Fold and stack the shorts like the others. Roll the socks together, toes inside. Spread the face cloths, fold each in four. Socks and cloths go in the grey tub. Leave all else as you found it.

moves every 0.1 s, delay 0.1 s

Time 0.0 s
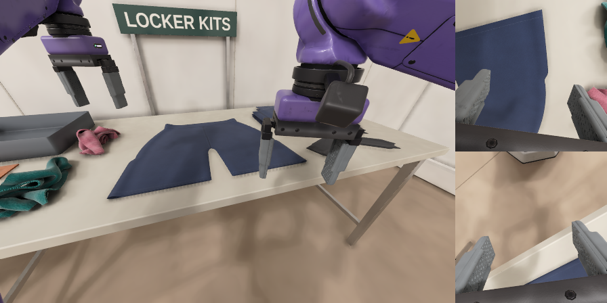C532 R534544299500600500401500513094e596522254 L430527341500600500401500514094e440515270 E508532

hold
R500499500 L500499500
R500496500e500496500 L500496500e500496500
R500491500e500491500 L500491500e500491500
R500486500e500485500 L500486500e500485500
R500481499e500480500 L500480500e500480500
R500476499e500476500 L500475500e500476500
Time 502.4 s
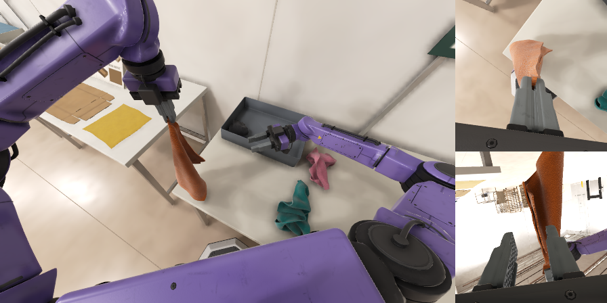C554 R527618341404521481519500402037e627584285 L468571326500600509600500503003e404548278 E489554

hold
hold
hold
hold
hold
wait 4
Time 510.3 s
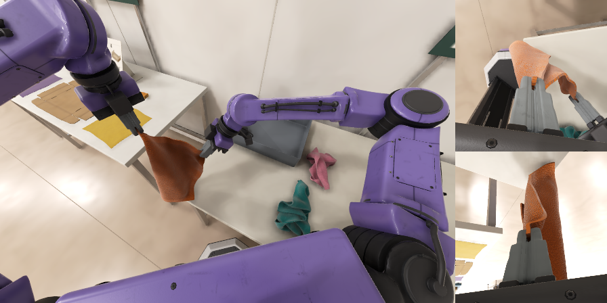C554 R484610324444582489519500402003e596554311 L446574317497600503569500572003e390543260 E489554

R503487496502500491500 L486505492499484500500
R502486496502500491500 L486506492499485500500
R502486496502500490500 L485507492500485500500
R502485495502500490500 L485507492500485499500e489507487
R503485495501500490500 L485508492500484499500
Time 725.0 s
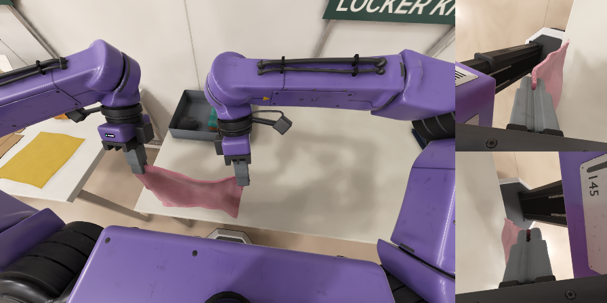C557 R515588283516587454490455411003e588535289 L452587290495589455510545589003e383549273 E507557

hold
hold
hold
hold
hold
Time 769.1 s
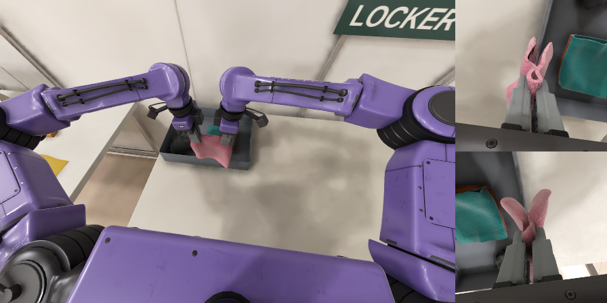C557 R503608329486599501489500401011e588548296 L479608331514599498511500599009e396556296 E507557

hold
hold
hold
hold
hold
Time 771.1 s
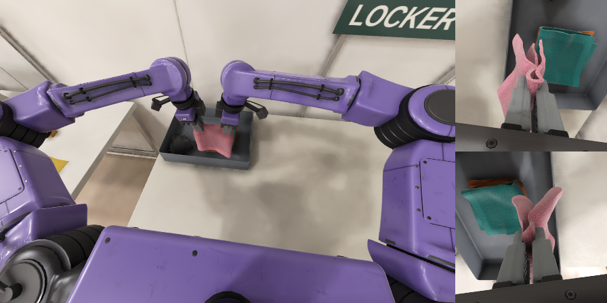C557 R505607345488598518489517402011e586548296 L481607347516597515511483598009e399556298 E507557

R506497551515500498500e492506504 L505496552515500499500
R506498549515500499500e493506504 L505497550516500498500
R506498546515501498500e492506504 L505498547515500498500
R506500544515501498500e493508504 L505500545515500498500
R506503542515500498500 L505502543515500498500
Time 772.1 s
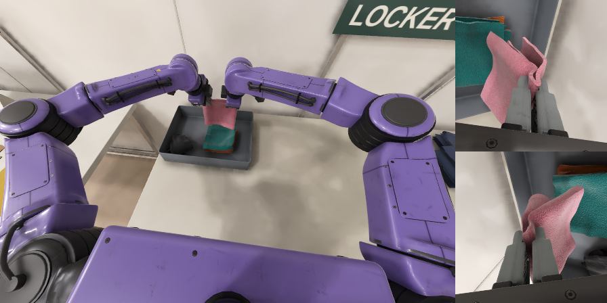C557 R509610381493583555490554416011e579556299 L485610384520583551510446584009e407563305 E507557

R504512532515500498500 L503512532515500498500e504514504
R504510525515500498500 L503510526516500498500
R503508518515500499500 L502508519515500498500
R502505511511500499500 L501504511511500499500
L500502505
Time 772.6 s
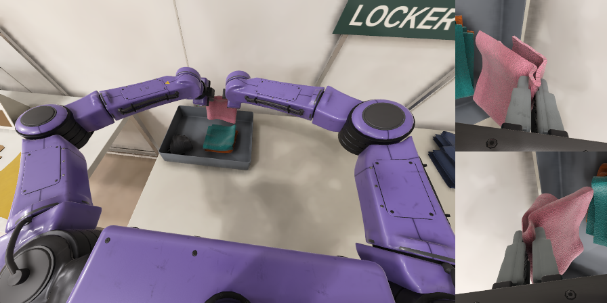C557 R511614391494572569491569428011e577559300 L487614394522572566509431572009e408568306 E507557

hold
hold
hold
hold
hold
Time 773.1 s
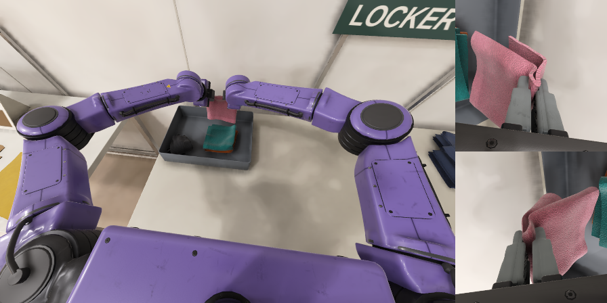C557 R511614392495571571491570429011e577559300 L487614395522571567509430571009e408568306 E507557

hold
hold
hold
hold
hold
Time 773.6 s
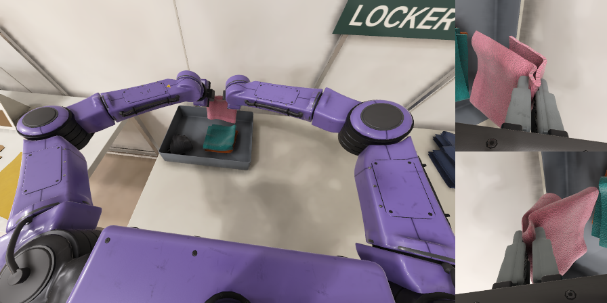C557 R511614392495571571491570429011e577559300 L487614395522571567509430571009e409568306 E507557

hold
hold
hold
hold
hold
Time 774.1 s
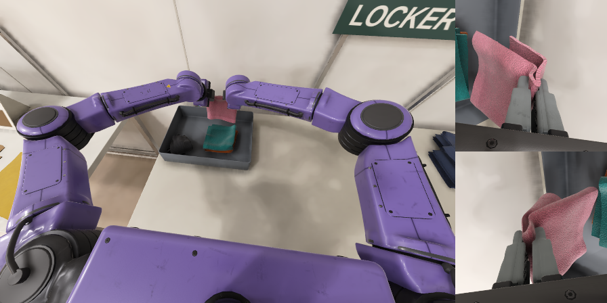C557 R511614392495571571491570429011e577559300 L487614395522571567509430571009e409568306 E507557

hold
hold
hold
hold
hold
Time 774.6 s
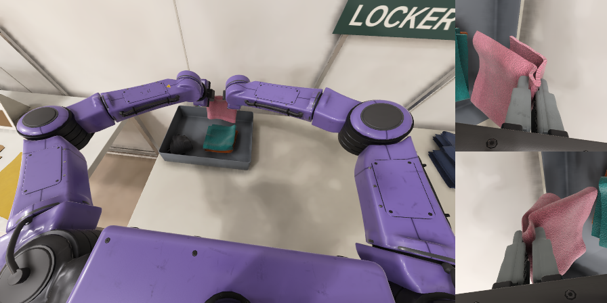C557 R511614392495571571491570429011e577559300 L487614395522571567509430571009e409568306 E507557

B500500501
B504500510
B511500527
R498500501 L498500501 B518501547
L496502503 B523501560
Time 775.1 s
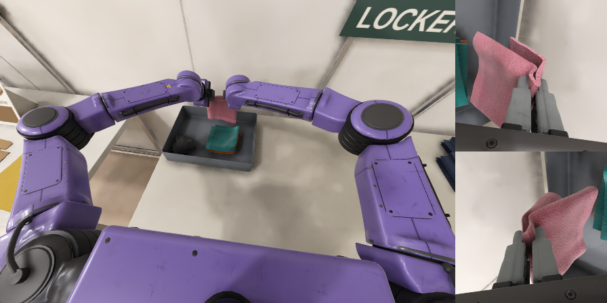C557 R510614392494570571491570430011e576559301 L486613395522571567509430571009e408568307 E507557

B525501564
R498500500501499499500 B523501560
B519501551
B513501534
R502498498
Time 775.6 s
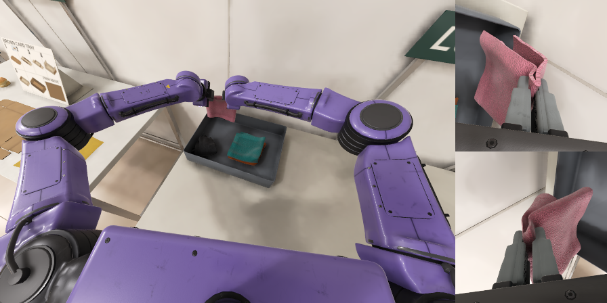C557 R510614392495570571492571430011e578559299 L486614395522570567509430571009e409568306 E507557

R504499499500500500500 L503499499
hold
hold
hold
hold
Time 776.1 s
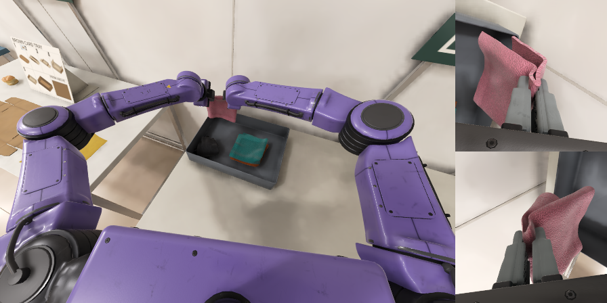C557 R511614392494570571491571430011e577559301 L487614395522570567509430570009e408568307 E507557

hold
hold
hold
L500500500500500500500
L500500500
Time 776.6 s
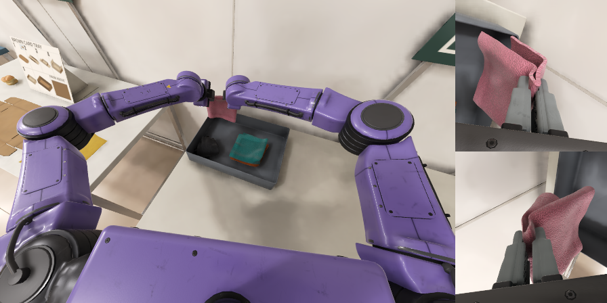C557 R511614392494570571491571430011e577559300 L487614395522571567509430570009e408568306 E507557

hold
hold
hold
hold
hold
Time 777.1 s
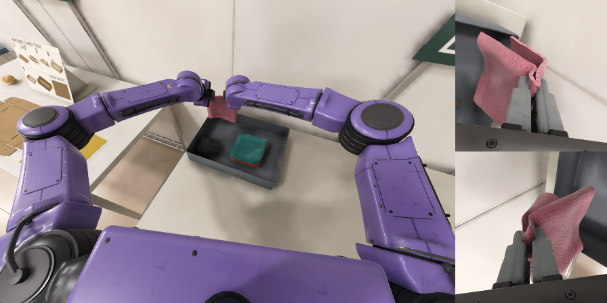C557 R511614392494570571491571430011e577559300 L487614395522571567510430571009e409568306 E507557

hold
hold
R501500499500502500500 L501500501500502500500
R503500499500505500500 L503500502501504500500
R504501498500507500500 L504501503501506499500
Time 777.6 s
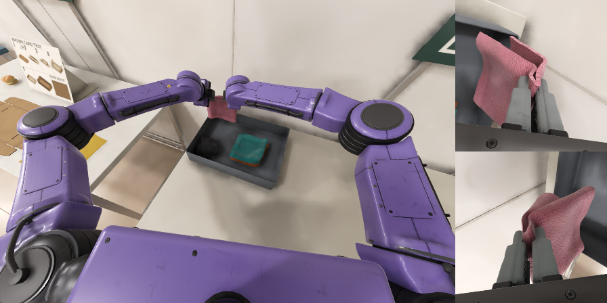C557 R511614392496570571490570430011e577559300 L487614395523571567511430570009e409568306 E507557

R505501498500507499500 L505501503501507499500
R505502498501507499500 L506502504500507499500
R506502498501507499500 L507502504500507500500
R506503498501508500500 L507503505500507500500
R506503498500508500500 L507503505501507500500
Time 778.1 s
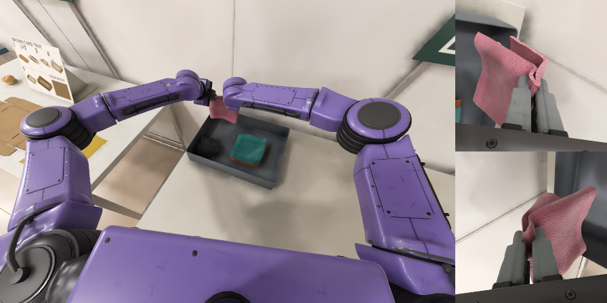C557 R513615391503570571483571432011e575558300 L490615397530571564518430569009e410569307 E507557

R506504498500508500500 L507504505501507500500
R505504498500508500500 L506504506501508500500
R504505499500508500500 L505505506501508500500
R503505500500507500500 L504505506501507499500
R503508501500505500500 L503508506501505500500
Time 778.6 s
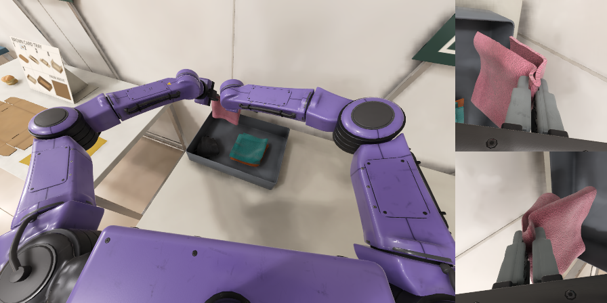C557 R515617391511570570476571433011e572558301 L492617399537570561524429566009e411570308 E507557

R502511502e497509502 L502511506
R503516504 L502516507
R503519506501501500500 L502520507e507511503
R504521507 L502522507500500500500e507513503
R503522507 L502522506
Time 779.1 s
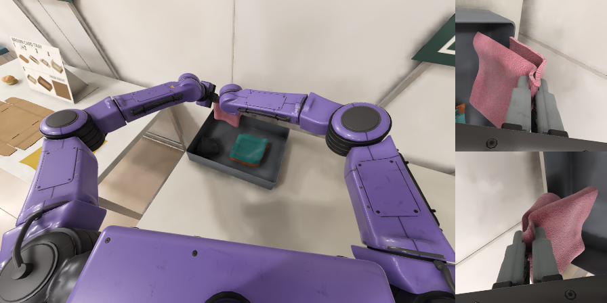C557 R516624393513570570474571434011e570562301 L493624402539570560526429566009e414574309 E507557

R503519506 L501519505
R503516504 L501515504
R502509502 L500509502
hold
R501501500
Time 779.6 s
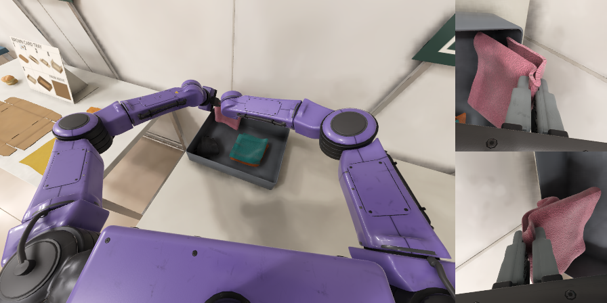C557 R516629394513570570474571434011e569566302 L494629403539570560526429566009e416576310 E507557

hold
hold
hold
R501500500
hold
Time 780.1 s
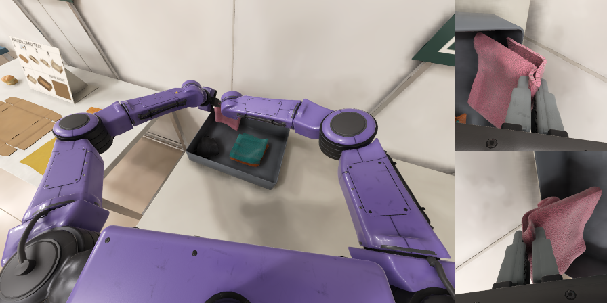C557 R517629394513570570474571434011e569566302 L494629403539570560526429566009e416577310 E507557

hold
R501500500 L500500501
R503500504 L501500504
R504500508 L503500508
R506500512 L505500512
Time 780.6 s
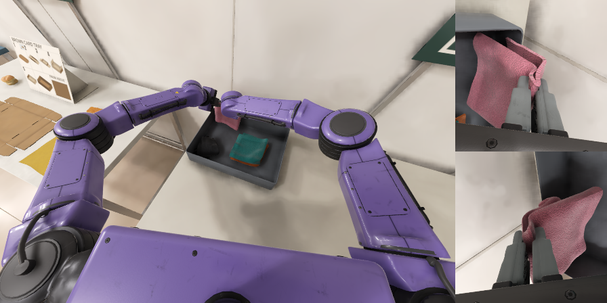C557 R517629396513570570474571434011e568566302 L494629404539570560526429566009e417577311 E507557

R507501514 L505500514
R507501514 L505500515
R506501513 L504501513
R504501509 L503502509
R503503505 L501503506
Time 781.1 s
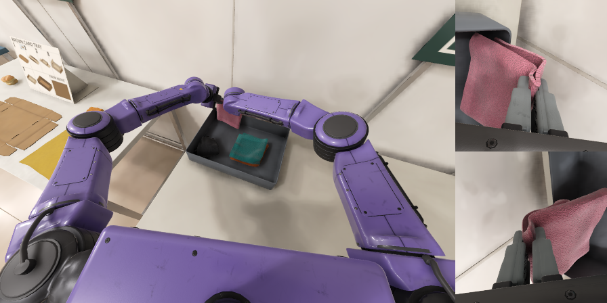C557 R519630401513570570474571434011e566568302 L497630410539570560526429566009e423577313 E507557

R502506502 L500506503
R501510501 L500509501
R501511500e499509501 L499511500
R501511500 L499510500e501507500
L499507500
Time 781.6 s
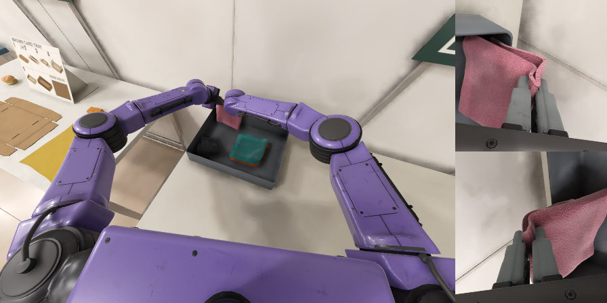C557 R519634401513570570474571434011e565571302 L497634410539570560526429566009e424579313 E507557

R501504500
hold
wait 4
R500500499
R499500495 L497500495
R497500489 L495500490
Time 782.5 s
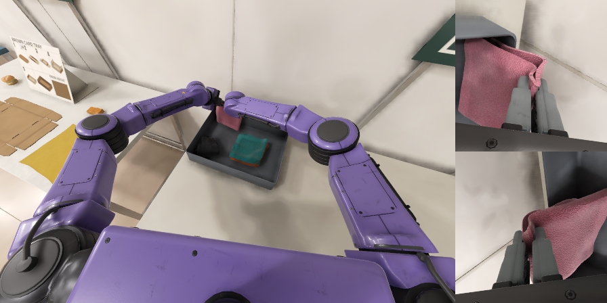C557 R519635401513570570474571434011e565572302 L497635410539570560526429566009e424580313 E507557

R494500483 L493500483
R492501479 L491501479
R491502476 L490502476
R491503475 L489503475
R491505476497501501500 L490505476498501501500e481500492
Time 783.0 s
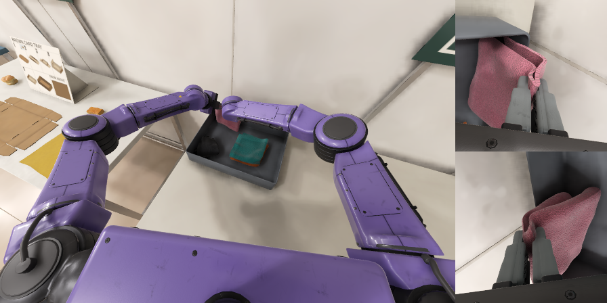C557 R516635394513570571474571435011e568568302 L494635403539570560526429566009e416578310 E507557

R492509476495501502500 L490508476495501502500e485501493
R492513477493501503500e507503499 L490513477493500503500
R492516477492500503500 L490517477492500504500
R492519477491500504500 L490520477492500504500
R492519478491500504500 L490519478491500504500
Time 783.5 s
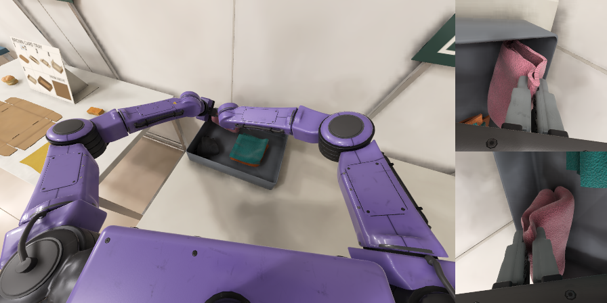C557 R513640384511575565472565430011e570569302 L490640394537575555528435571009e410579307 E507557

R492521479490500504500 L490520479490500504500
R492521480490500504500 L491520479489500505500
R493521480489501504500 L491521480489500505500
R493520481489500504500 L492520481489500505500
R493519482490500504500e502513500 L492519482490500504500
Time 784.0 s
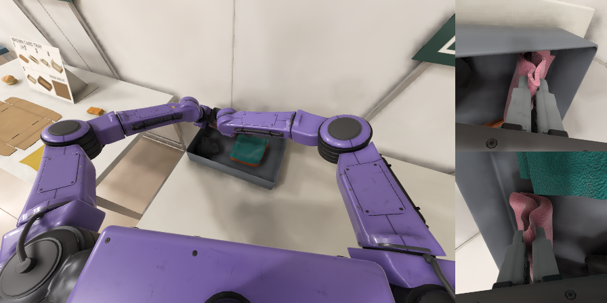C557 R509649375506584553469553421011e570571302 L486649384532584543531448579009e409579307 E507557

R493518483491500504500e504512499 L492518482491500504500
R494517483491500504500 L492517483491500504500
R495516484491500504500 L493516484491500504500
R496513486492500503500 L494513486491500504500
R497510490492500503500 L495511489492500503500
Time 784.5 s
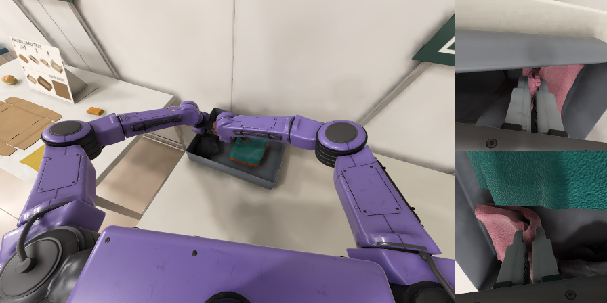C557 R507655369502590544466542416011e571575302 L484655378528590534534458584009e409579307 E507557

R498506493
R499503497
L499501498498500501500
hold
hold
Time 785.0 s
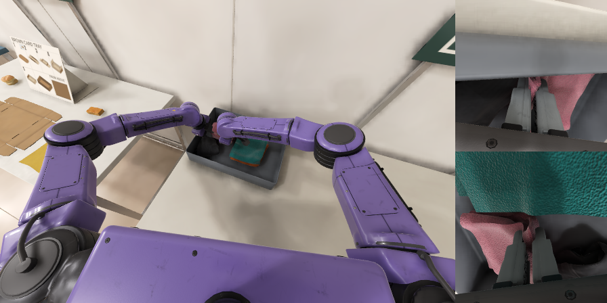C557 R506657367501592539466537414011e571576302 L483657376527592528534463586009e410579307 E507557

hold
R500499500499500500505 L499500500500500500508
R500499500499500500510 L499499500500500500510
R500498500 L499498500500500500504
R500497499 L500496499
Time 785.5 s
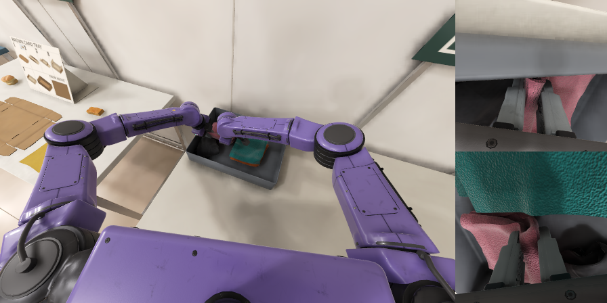C557 R506657367501592538466536413021e571576302 L483657376526592528535463586019e410579307 E507557

R500495499 L500495499500500501506
R500494499500500501504 L500495499500500501510
R499493498 L500494498499500500500
R499492497499500501503 L500492497499500500503e498500499
R498490495 L499489495
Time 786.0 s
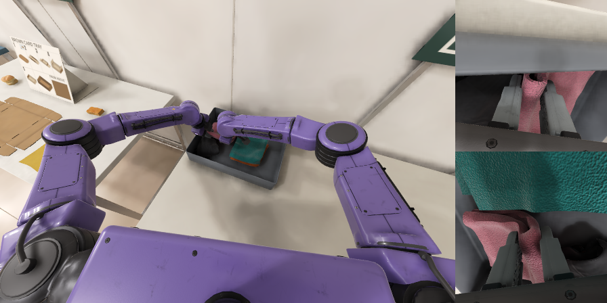C557 R506654366500592538465536413028e571574302 L483655376526592528535464587028e409578307 E507557

R497488494 L497488493499500501500
R496486492499500500500 L496486492
R497484491498500500503e504492499 L497484491498500501503
R497482490496500501500e506494499 L497482491497500501500
R496480490495500502500 L497480490495500502500
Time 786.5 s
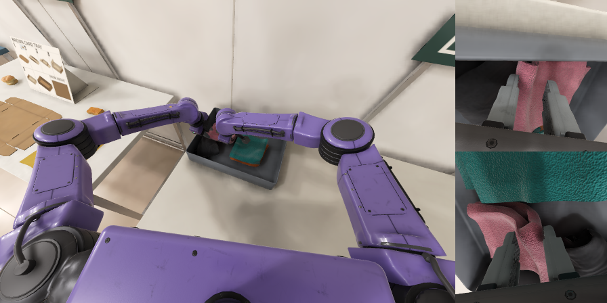C557 R505649363499593536465534412031e573571302 L482649373525593526535466587031e407576305 E507557

R496477489495500502500 L496477490495500502500
R496475488495500502503 L496474488494500502503
R498472486494499502500 L494471487494499502500
R501468485493498502503 L492468486493497502503
R509465482493496503500e522484495 L489465485493496503500e492484494
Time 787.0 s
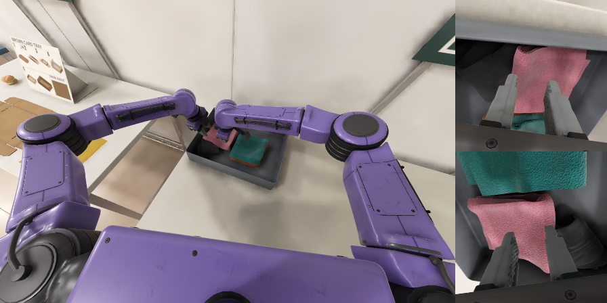C557 R503638358496596529465526410037e576565301 L480638368522596519535474590037e405570304 E507557

R517462479493495503503e530484493 L487462485492495503503e492484493
R522464479492494503500e533485491 L486464486492495503500
R521469481492494502500e528487491 L488469488492495503500
R514480487e518493494 L492481492494496502500
Re509498497
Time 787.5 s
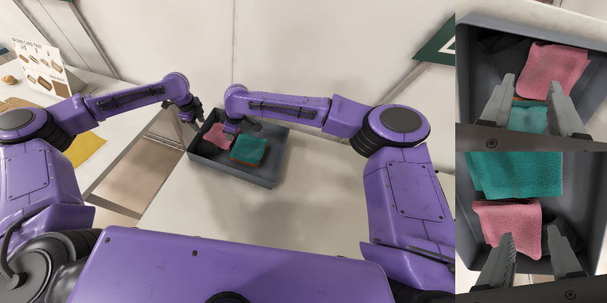C557 R510625351491598520471516406040e587559299 L475625363518598511530484594040e402564302 E507557

hold
R501500500499500500500
hold
hold
R507498495499499500503 L497498497499499500503
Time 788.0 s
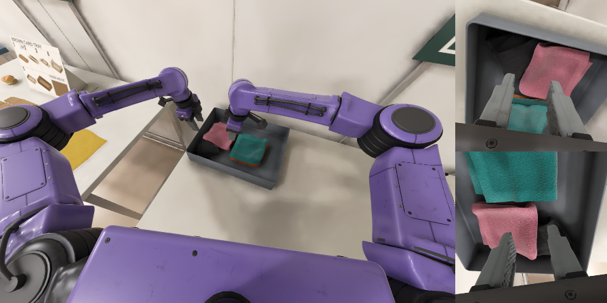C557 R511624350491598517472514405040e588559298 L474624362517598509528486595040e402563301 E507557

R513496489498498500504 L494496493499498500504
R521494483498497501500 L491493490498497501500
R526491478498497501500 L489491486498497501500
R531490474498497501500 L488489484497497501500
R535489471497497500504e538496480 L486488482497497501504
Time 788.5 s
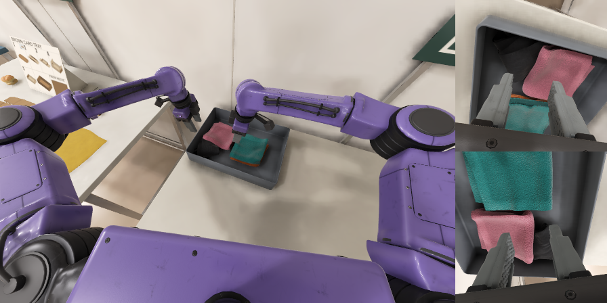C557 R519621344489598515475512404044e598557294 L471621358516598508525488596044e399562299 E507557

R538488468497497500500 L484487481497497500500
R541487466497497500500 L483487480498497500500
R543486465497497500500 L482487479497497500500
R544486464497497500504e542498464 L482486478497497501504
R545486463496497500500e541502461 L482486478497497501500
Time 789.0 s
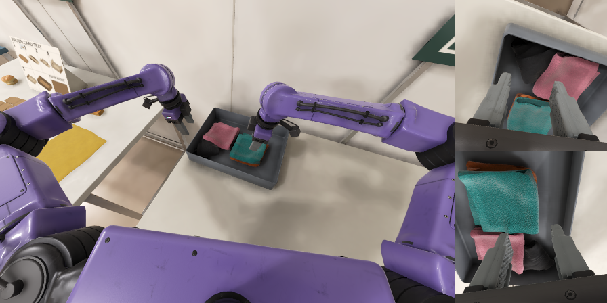C557 R536616330488599511479509403052e615555282 L464616350516599505521492597052e392560292 E507557

R545486463497497500500 L482486478497497501500
R544486464497497500500 L482486478497497501500
R541487465497497500504 L482487479497497501504
R539487467496497500500 L483487480497497501500
R536489470496497500500 L485489482
